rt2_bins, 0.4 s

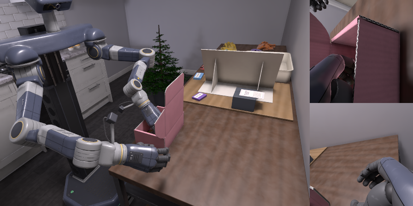R 704 -204 128, -1 84 -55, 100 2 0, 37, tips 15 21 124, 21 73 126, 4 73 125, -13 73 122, -27 75 110. L 592 6 23, 31 36 -88, -72 69 3, 56, tips 15 -11 124, 21 -84 125, 4 -80 125, -12 -76 121, -28 -78 109. Base. Camera 968 -622 587, -46 74 -49, 87 49 -8

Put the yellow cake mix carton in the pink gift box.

0 128 130 129 128 128 128 157 128 128 128 128 128 128 128 128 128 128 128 128 128 128 128 128 129 127 128 128 128 145 128 128 128 128 128 128 128 128 128 128 128 128 128 128 128 128 128 128
